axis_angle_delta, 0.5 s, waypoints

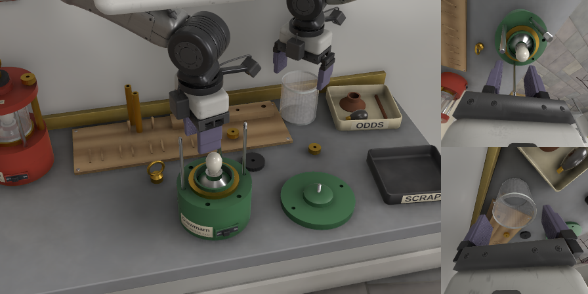R 419 -241 102, 0 0 -100, -76 -65 0, 94. L 175 16 174, 0 0 -100, -97 -24 0, 42. Base. Camera -558 140 786, 74 -16 -65, -21 -98 0

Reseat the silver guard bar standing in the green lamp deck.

right position: 0.0 0.0 0.0
left position: 3.3 2.4 1.4; rotation: 0.00 0.00 1.00 54.6
base: 0.0 0.0 0.0
